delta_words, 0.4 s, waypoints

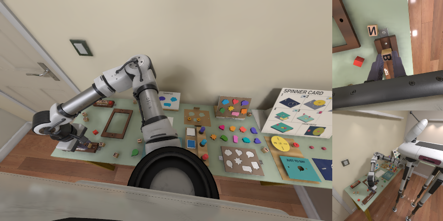R -402 552 185, 0 100 0, -10 0 -99, 20. Base. Head 7 54. Camera 604, 0 81 58, 100 0 0

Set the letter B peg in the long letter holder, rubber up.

R down 16 close 19
